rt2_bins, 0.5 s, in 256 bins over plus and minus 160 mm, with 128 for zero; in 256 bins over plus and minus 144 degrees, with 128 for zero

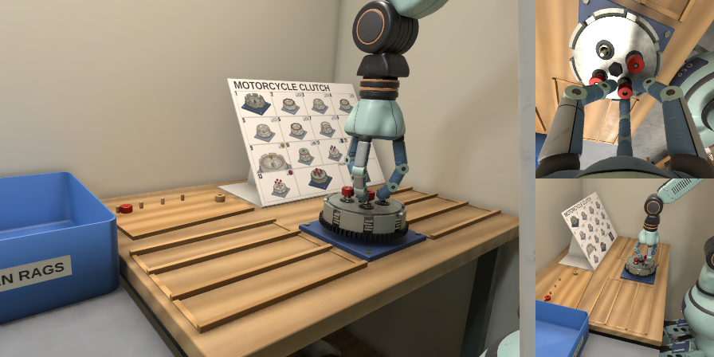R 258 39 92, 0 0 -100, -100 5 0, 27, tips 0 -21 146, 18 11 147, -18 11 146. Base. Camera -197 486 258, 85 -47 -24, -48 -88 4

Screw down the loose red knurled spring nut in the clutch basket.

0 128 128 128 128 128 110 250 128 134 128 122 124 127 133 125 127 128 128 128
